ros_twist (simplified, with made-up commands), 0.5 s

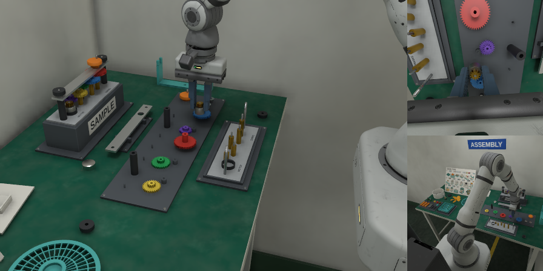R 530 -182 68, 0 -1 -100, 100 -3 0, 22. Base. Camera 307 709 568, 19 -82 -54, -97 -25 3

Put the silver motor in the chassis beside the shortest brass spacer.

twist: {linear: {x: -0.118, y: 0.163, z: 0.035}, angular: {x: 0.00, y: 0.00, z: 0.00}}
gripper: {position: 0.010}
cmd_vel: {linear: {x: 0.000, y: 0.000}, angular: {z: 0.000}}
